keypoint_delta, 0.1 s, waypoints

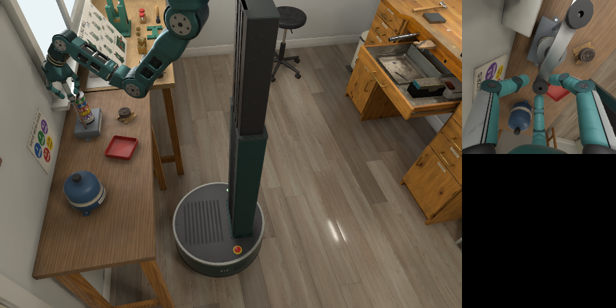R -611 821 965, 0 100 0, 100 0 7, 39, tips 0 -28 152, 24 14 152, -24 14 152. Base. Camera 1048, 2 77 64, 100 -2 0

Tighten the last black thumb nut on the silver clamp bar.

R502501501498501486503501513t500500500i500499500m500500500 B500500500
